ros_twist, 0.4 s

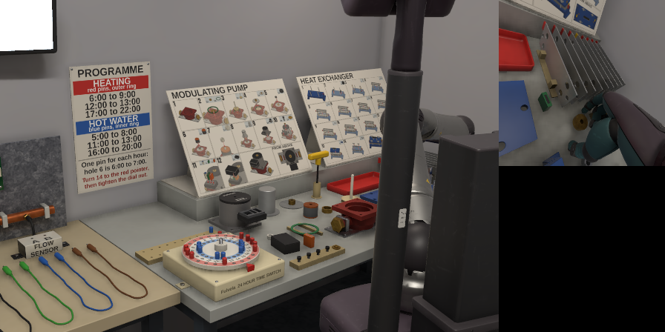R 580 -480 17, -1 0 -100, 85 -53 0, 34, tips 15 17 125, 15 89 126, 6 43 75, -10 40 66, -21 39 60. Base. Camera -823 703 585, 89 -35 -28, -36 -93 1

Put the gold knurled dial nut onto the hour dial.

twist: {linear: {x: 0.000, y: 0.000, z: 0.000}, angular: {x: 0.00, y: 0.00, z: 0.00}}
gripper: {position: 0.025}
thumb: {thumb_x: 0.000, thumb_y: -0.002, thumb_z: -0.003}
index: {index_x: 0.000, index_y: -0.041, index_z: -0.002}
middle: {middle_x: 0.000, middle_y: 0.000, middle_z: -0.003}
ring: {ring_x: 0.000, ring_y: 0.000, ring_z: 0.000}
little: {little_x: 0.001, little_y: -0.002, little_z: 0.001}
cmd_vel: {linear: {x: 0.000, y: 0.000}, angular: {z: 0.000}}
